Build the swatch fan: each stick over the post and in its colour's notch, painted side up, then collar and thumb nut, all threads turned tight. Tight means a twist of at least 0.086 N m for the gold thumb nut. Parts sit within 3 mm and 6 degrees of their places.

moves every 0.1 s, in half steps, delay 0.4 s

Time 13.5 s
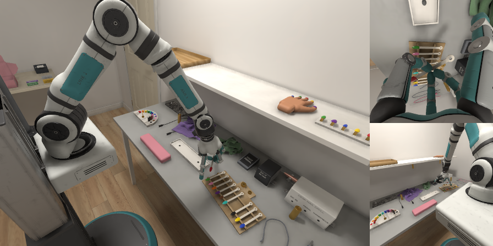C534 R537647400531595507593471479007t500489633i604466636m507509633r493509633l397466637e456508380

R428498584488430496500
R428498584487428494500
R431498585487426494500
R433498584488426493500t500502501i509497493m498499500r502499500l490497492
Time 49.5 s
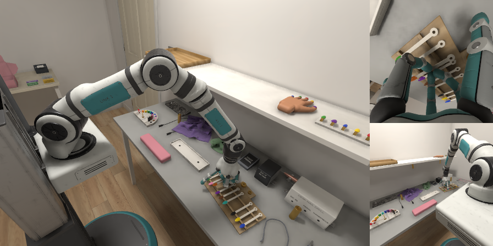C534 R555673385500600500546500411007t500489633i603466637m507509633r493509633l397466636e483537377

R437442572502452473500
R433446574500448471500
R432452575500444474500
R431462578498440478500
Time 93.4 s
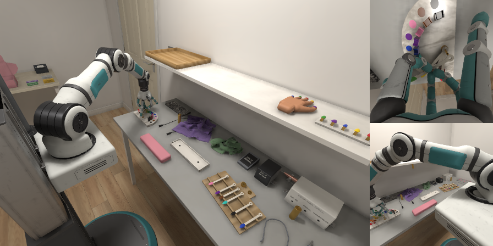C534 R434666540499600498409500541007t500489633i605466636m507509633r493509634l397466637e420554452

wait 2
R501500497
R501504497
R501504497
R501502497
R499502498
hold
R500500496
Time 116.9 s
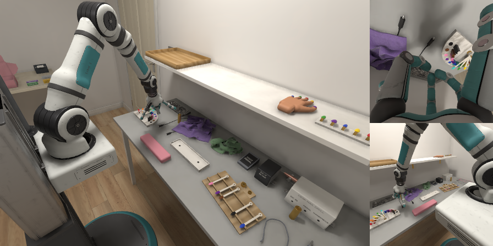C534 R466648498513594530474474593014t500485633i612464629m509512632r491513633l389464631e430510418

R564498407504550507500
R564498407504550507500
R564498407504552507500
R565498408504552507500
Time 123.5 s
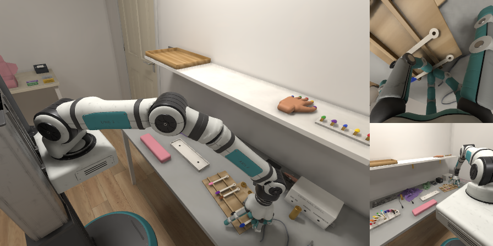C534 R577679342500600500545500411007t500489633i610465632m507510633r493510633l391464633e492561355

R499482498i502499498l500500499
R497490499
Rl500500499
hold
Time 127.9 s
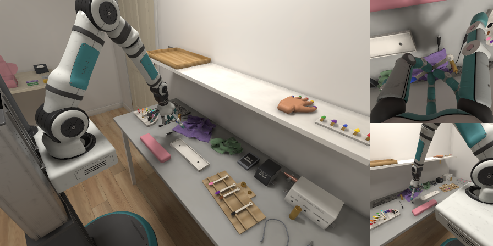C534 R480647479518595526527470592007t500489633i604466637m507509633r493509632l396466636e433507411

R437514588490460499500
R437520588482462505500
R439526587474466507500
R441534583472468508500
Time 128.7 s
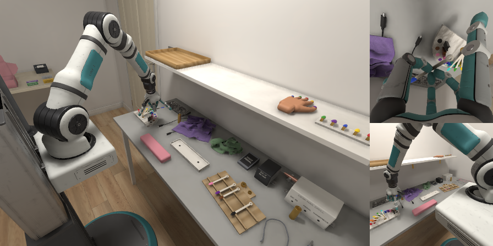C534 R452653518505599515469487594007t500490632i604466637m507510633r493510633l396466637e426527436

R480530527498490501500
R492516510
hold
hold
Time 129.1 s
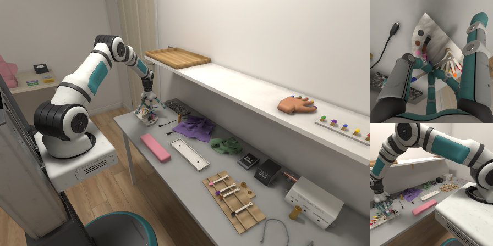C534 R441663533498600499453500588007t500490633i604466637m507510633r493510633l396466637e423547449

hold
hold
R501498497
R502498496
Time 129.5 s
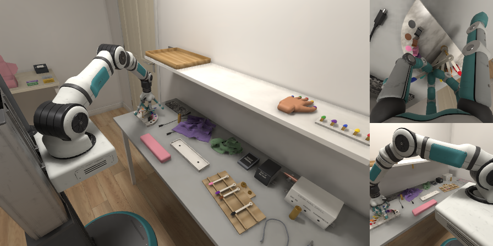C534 R439666535498600499451500587007t500490633i604466637m507510633r493510633l396466637e423550450

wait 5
R501498494
hold
R501500494
R501504497
hold
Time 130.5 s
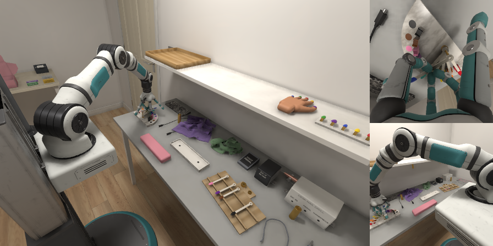C534 R440666535498600499451500587007t500490633i604466637m507510633r493510633l396466637e423550450

R499502498
hold
R500500496
hold
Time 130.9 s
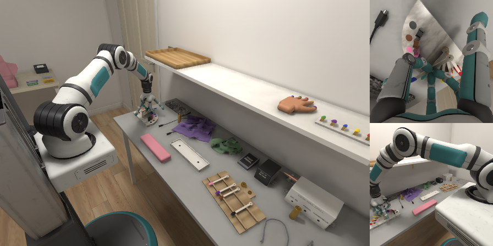C534 R440667535498600499451500587007t500490633i604466637m507510633r493510633l396466637e423550450

hold
hold
hold
hold
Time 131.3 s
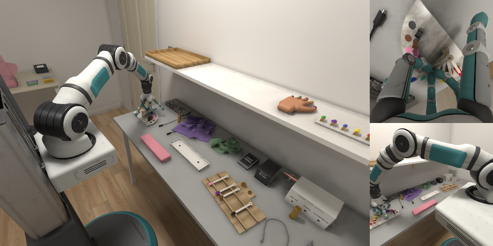C534 R440668535498600499451500587007t500490633i604466637m507510633r493510633l396466637e423550450

hold
R501506497501500502500
R501514497503500505500
R501518497506498506500
R501516497505498504500
R501514497
R499514498
hold
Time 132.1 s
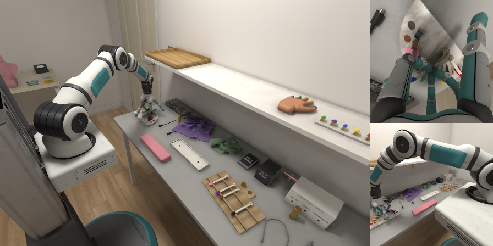C534 R440670535496600501451497587007t500490633i604466637m507510633r493510633l396466637e424551450

Rt500501499m499497498
hold
hold
R501498497i503499498m499498499r501499499
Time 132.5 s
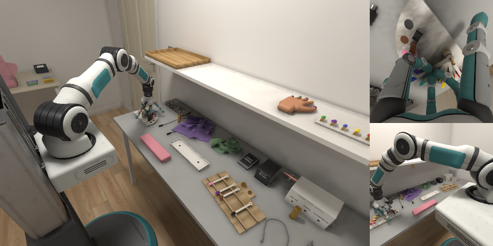C534 R440673535495600502450496586007t500490633i604466637m507510633r493510633l396466637e425553451

Rt500501500i501500499m500499500r501500500
Rt500499500i499500500m500501500r500501500
Ri499500501m501501500r499501500
hold
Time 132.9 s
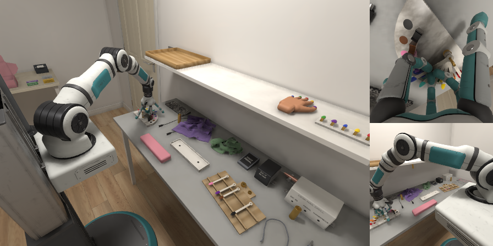C534 R440674535495600502450496586007t500489633i604466637m507509633r493509632l396466637e425553451

Rt500496500i504499497m502503500r498503500l496499497
Ri506498495m501502500r499502500l494498495
Ri507498494l493498494
Rl495498495
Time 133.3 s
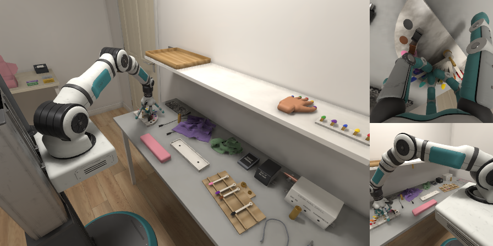C534 R440674535495600502450496587009t500489633i604466637m508510633r492510633l396466637e425553451

Ri503499497l496499497
Rl498499498
hold
Ri503499497
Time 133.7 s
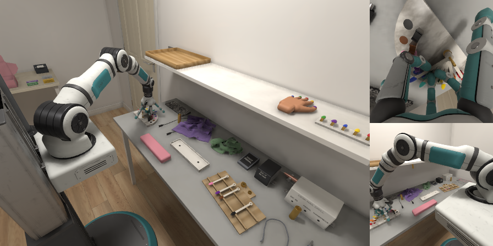C534 R440674535495600502450496586014t500485633i610464632m509512633r491512633l390465632e425553451

R500494496
R500478496
R503462493501502502500
R515450479503508501500
R530446457506516498500
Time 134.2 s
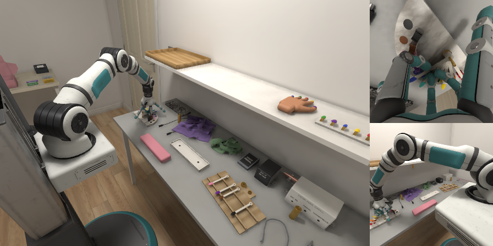C534 R440674535495600502450496586014t500485633i611464631m509512633r491512633l388464630e425553451

R544442439513526494500
R552444426521532491500
R555448419525536491500
R557452416525540491500
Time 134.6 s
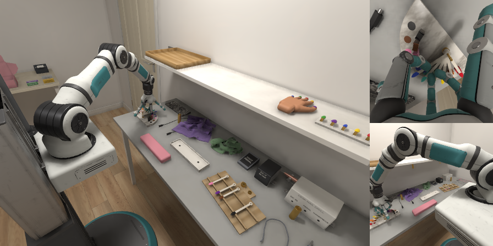C534 R442666532495600504454494588014t500485633i612464630m509512633r491512633l388464630e426542446

R559458414523542492500
R561466413519544497500
R563474412513546501500
R564482411508548505500
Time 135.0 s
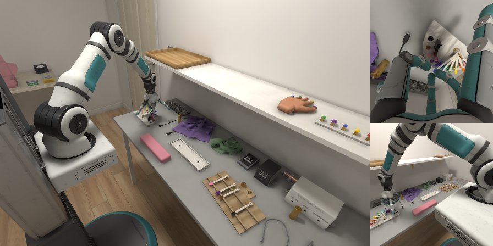C534 R452656519502598518473483595014t500485633i612464630m509512633r491512633l388464630e428526435

R564488411504550507500
R564494411504552509500
R564496411504554509500
R566498410504554509500
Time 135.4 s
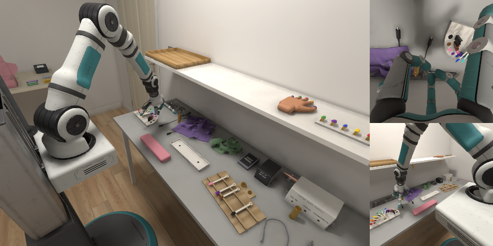C534 R467648499514594530508469595014t500485633i612464630m509512633r491512633l388464630e431511418

R566498410504556509500
R567498412506558510500
R567498412506558510500
R566498410505556508500
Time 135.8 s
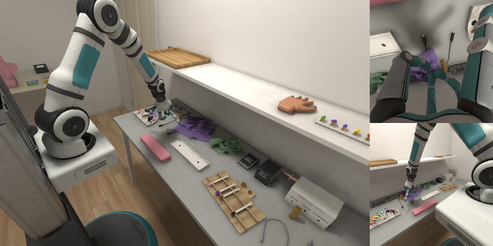C534 R482647480518595527546468583014t500485633i612464630m509512633r491512633l388464630e435507410

R564498411507558507500
R565498413509558506500
R566500410508558505500
R566500410506558506500
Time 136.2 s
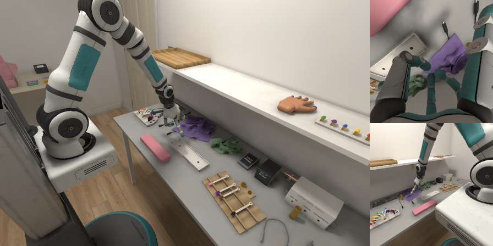C534 R496647461521595523579470554014t500485633i612464630m509512633r491512633l388464630e441506402

R564498411508556505500
R566498410508556505500
R566500410509554503500
R565502413509552503500
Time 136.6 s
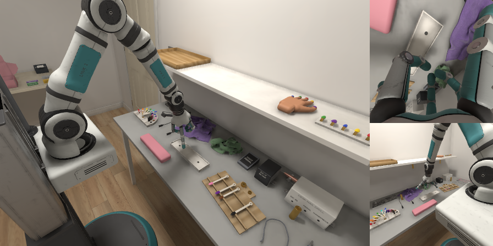C534 R509647445525595519594471519014t500485633i612464630m509512633r491512633l388464630e444505397

R565506413507552503500
R565514413507550503500
R564522414504548509500
R563528417502546518500
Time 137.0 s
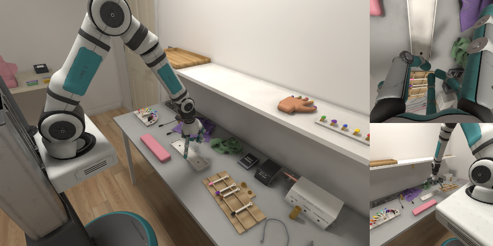C534 R525647423528595514593476472014t500485633i612464630m509512633r491512633l388464630e452507388

R562536420501542523500
R561544421498540527500
R557550423497538528500
R555554427497534525500
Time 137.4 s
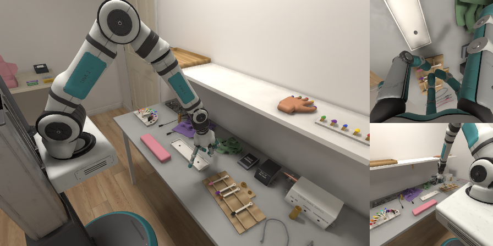C534 R539651405526596507577484439014t500485633i612464630m509512633r491512633l388464630e462513382

R547552436497528518500
R539548449499522510500
R521540470499512503500
R507532488
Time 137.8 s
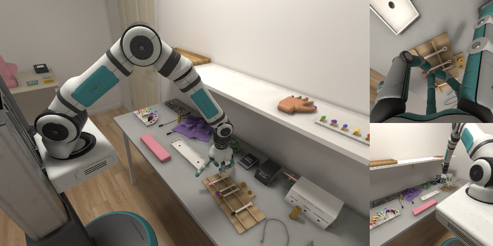C534 R552661388507600501558497418014t500485633i612464630m509512633r491512633l388464630e478529377

R499516498499502498500
hold
hold
hold
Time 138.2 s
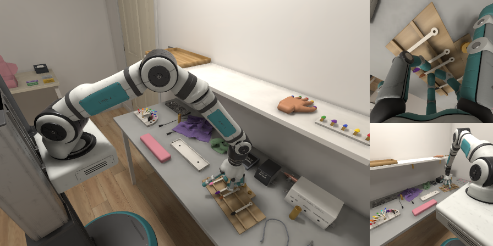C534 R559672379499600500546501411014t500485633i612464630m509512633r491512633l388464630e485540373

hold
hold
R497498502
hold
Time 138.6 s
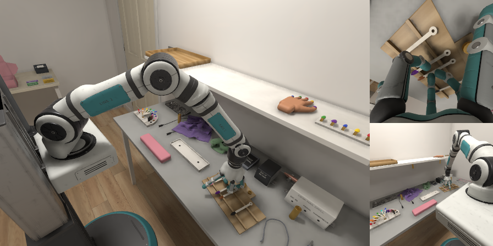C534 R559673378500600500546500411014t500485633i612464630m509512633r491512633l388464630e485540373

R497498502
hold
hold
hold
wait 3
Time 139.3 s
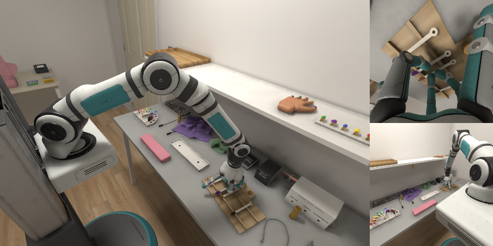C534 R558673379500600500546500411014t500485633i612464630m509512633r491512633l388464630e485540374

R497510499
R497522499
R499526498
R500522500
R497514499
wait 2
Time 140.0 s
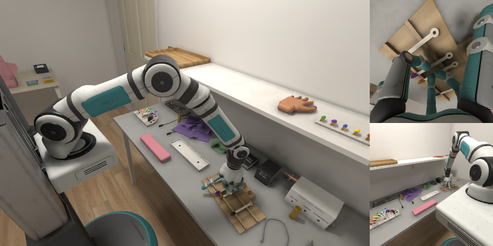C534 R558677379500600500546500411014t500485633i612464630m509512633r491512633l388464630e486542374

hold
Rt500504500i501500499m498497500r502497500
Rt500505500m497496500r503496500
Rt500505500m497496500
Rt500505500m497495500r503496500
Rt500501499i502499498m499499499
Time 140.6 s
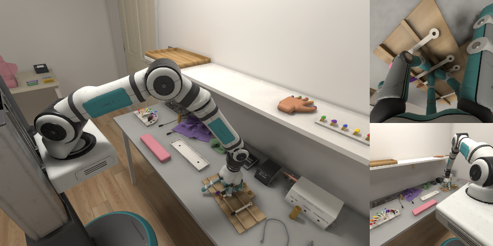C534 R558679379500600500546500411014t500485633i612464630m509512633r491512633l388464630e487544374

Rt500502498i501499499m498498498r502498498l501500501
R497496499i499500501m498498497l504501504
R498488501i498501502l505502505
R498482501i497501502l504501503
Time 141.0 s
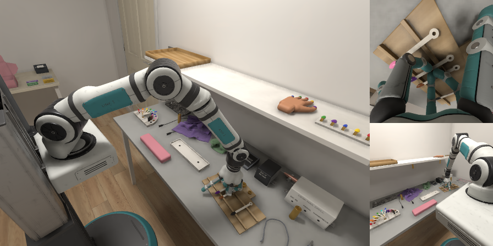C534 R559679379500600500546500411006t500489634i611464631m507509634r493509634l388464630e487544374

R497478499i497501502
R497478499
R497478499i496501503
R500482500
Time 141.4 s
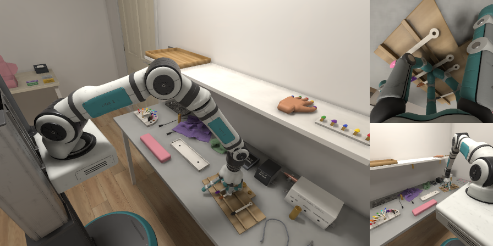C534 R559678379500600500546500411006t500489633i610464632m507509634r493509633l391465633e486543374

Rl496499497
hold
R497498499
hold
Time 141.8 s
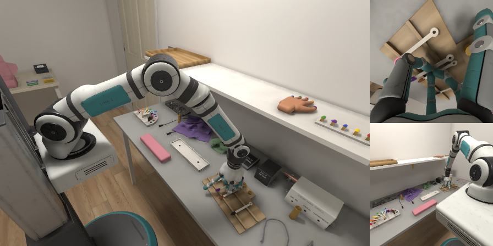C534 R558674379500600500546500411006t500489633i607465634m507509634r493509633l396466637e485540374

R495488503
R493472507500498500500
R481456522500490496500
R463446543501482490500
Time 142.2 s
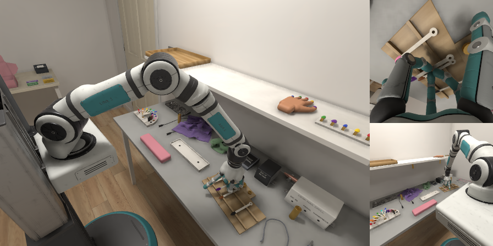C534 R559673379500600500546500411006t500489633i604466636m507509634r493509633l393465635e485540374

R449442561501476483500
R442440568502470477500
R438444573503466475500
R435450577503464472500
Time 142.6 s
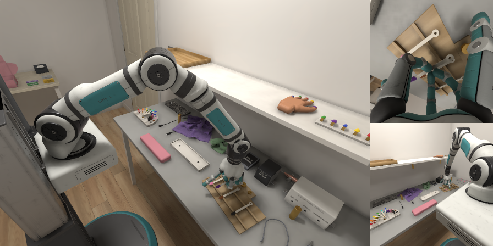C534 R556667382502600500550499413006t500489633i604466636m507509634r493509633l393465634e480531376

R434458578501460476500
R435464580500458481500
R436472582497456488500
R434480583496454493500
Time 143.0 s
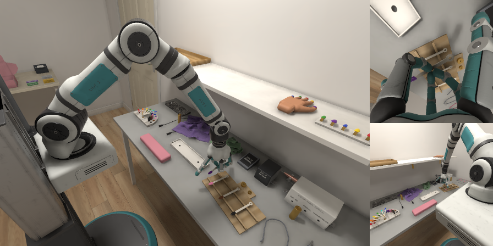C534 R544655398519598504568490427006t500489633i604466636m507509634r493509633l393465634e464515382

R433488584493452497500
R433494584493452497500
R433498584493450497500
R434498585493448497500
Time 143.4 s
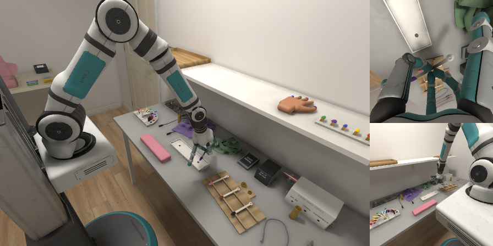C534 R532648413530595510583479448006t500489633i604466636m507509634r493509633l393465634e455508386

R434498585493448497500
R433500584493448497500
R433500584492446495500
R433498584494446494500
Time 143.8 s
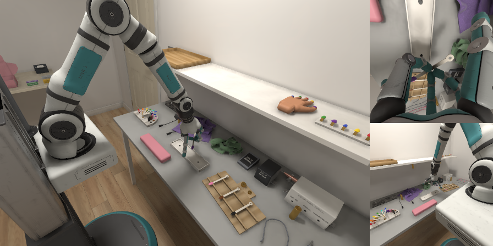C534 R516647434528595516596474488006t500489633i604466636m507509634r493509633l393465634e446505394

R433498584494446494500
R433498584496446493500
R434498585496446493500
R435498584496448493500
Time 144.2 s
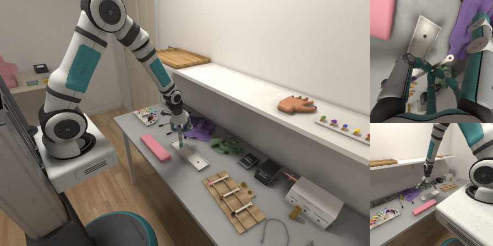C534 R502647453524595520592471528006t500489633i604466636m507509634r493509633l393465634e441505401

R434498583496450493500
R434498583497450492500
R434500583497450492500
R434504583497452492500
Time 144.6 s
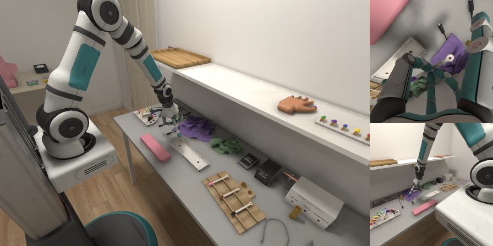C534 R487647472520595524571469563006t500489633i604466636m507509634r493509633l393465634e436507409

R434508583496454493500
R434512583489456498500
R435518584482458502500
R437526583477460505500
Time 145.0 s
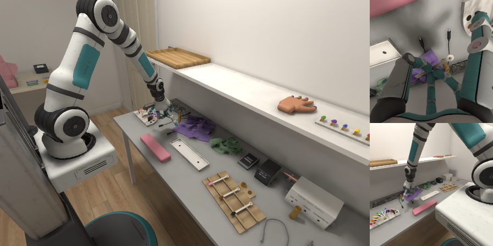C534 R473647491516595528541468585006t500489633i604466636m507509634r493509633l393465634e431510417

R439532582474462507500
R439536579472464508500
R443538574475470506500
R449538566483476504500
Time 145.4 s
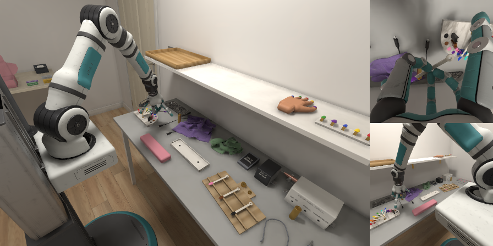C534 R458651509508597521511478597006t500489633i604466636m507509634r493509633l393465634e428520430

R462534548491482504500
R478530526497488502500
R492520510
R498508501
